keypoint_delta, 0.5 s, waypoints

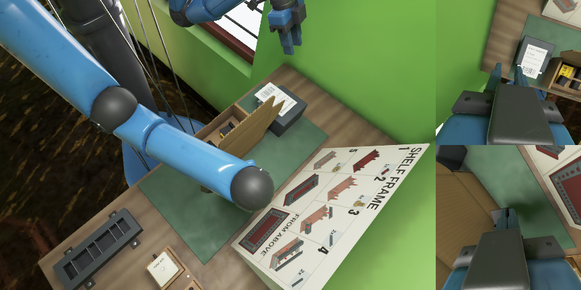R 78 624 201, 7 93 37, 25 34 -90, 6. L 215 512 561, 38 91 -18, -62 11 -78, 30. Base. Camera 730, 1 90 43, 100 -1 0

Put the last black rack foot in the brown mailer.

R584387610532513459517504467 L500500500 B500500500
